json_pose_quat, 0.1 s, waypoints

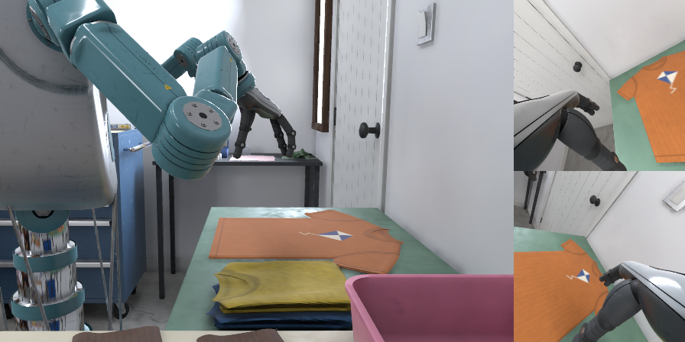R 423 -210 1001, 0 0 -100, 100 0 0, 96, tips 15 -12 123, 21 106 124, 4 106 125. L 479 98 1038, 0 0 -100, -100 0 0, 96, tips 15 12 123, 21 -106 124, 4 -106 125. Base. Camera -9 -1021 1097, 45 88 -15, 89 -46 1
{"right": {"position": [0.423, -0.210, 1.001], "rotation": [0.000, 0.707, 0.707, 0.000], "gripper": 0.096, "thumb": [0.015, -0.012, 0.123], "index": [0.021, 0.106, 0.124], "middle": [0.004, 0.106, 0.125]}, "left": {"position": [0.479, 0.098, 1.038], "rotation": [0.001, -0.707, 0.707, 0.000], "gripper": 0.096, "thumb": [0.015, 0.012, 0.123], "index": [0.021, -0.106, 0.124], "middle": [0.004, -0.106, 0.125]}, "base": [0.000, 0.000, 0.000]}

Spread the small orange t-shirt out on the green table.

{"left": {"position": [0.480, 0.099, 1.038], "rotation": [0.000, -0.707, 0.707, 0.000]}, "base": [0.019, -0.011, 0.055]}
